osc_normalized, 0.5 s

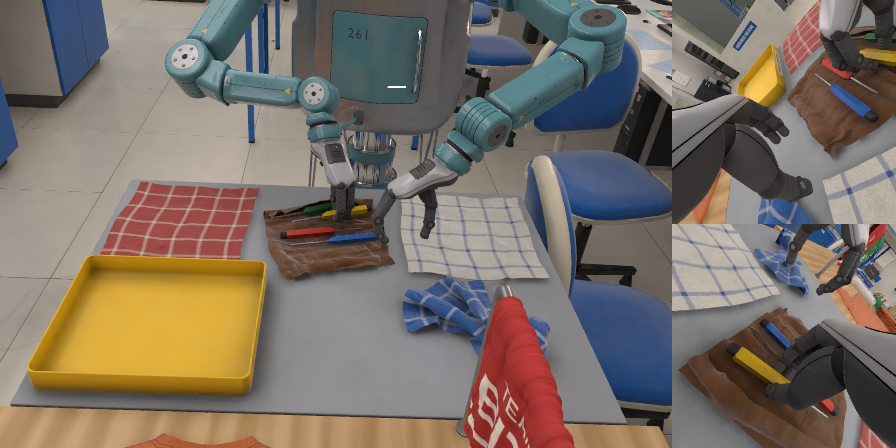R 435 -34 26, 0 0 -100, 91 42 0, 14, tips 15 32 125, 21 60 125, 4 62 125. L 567 93 83, 15 0 -99, -37 93 -6, 61, tips 15 -9 124, 21 -85 125, 4 -85 125. Base. Camera 1446 62 685, -82 -8 -56, -13 99 5

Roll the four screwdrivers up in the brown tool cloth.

[0.082, -0.006, -0.040, -0.006, -0.001, -0.169, 1.00, 0.000, 0.000, 0.000, 0.000, 0.000, 0.000, 0.000, 0.000, 0.000, 0.000, 0.000, 0.000, 0.000, 0.000, 0.000, -0.28, 0.000, 0.000, 0.000, 0.000, 0.000, 0.000, 0.000, 0.000, 0.000, 0.000, 0.000, 0.000]
